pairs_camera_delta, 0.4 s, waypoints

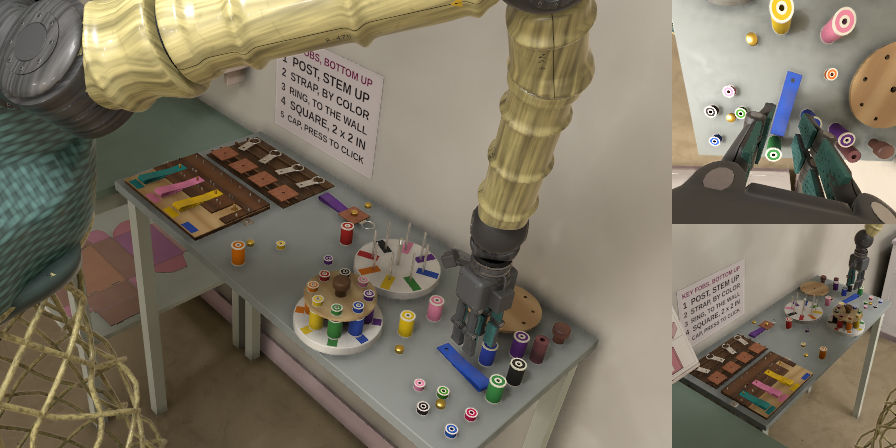R 235 188 1188, -4 81 59, 86 -27 43, 33. Base. Camera 905, 7 -82 -57

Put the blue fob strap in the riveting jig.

position x=+0 y=+7 z=+6 rotation rx=+0.0 ry=-0.5 rz=-1.0 | base forward=+0 left=+0 turn_left=+0.0
